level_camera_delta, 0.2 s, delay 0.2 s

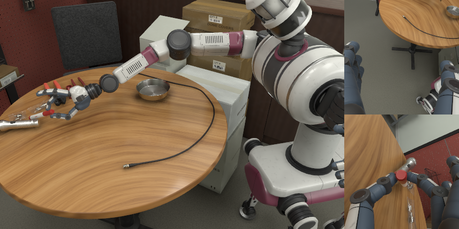R -442 641 914, -86 27 -44, -41 -88 26, 11, tips 0 -15 144, 23 77 145, 0 14 146, -23 77 145. L 360 424 469, -79 52 33, 38 -2 93, 126, tips 0 76 145, 23 -74 147, 0 -74 147, -23 -74 147. Camera 1464, 0 58 81, 100 -1 0

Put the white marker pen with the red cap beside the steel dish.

R490498490508513498489t500519490i500500500m500471485r500501500 L500500500
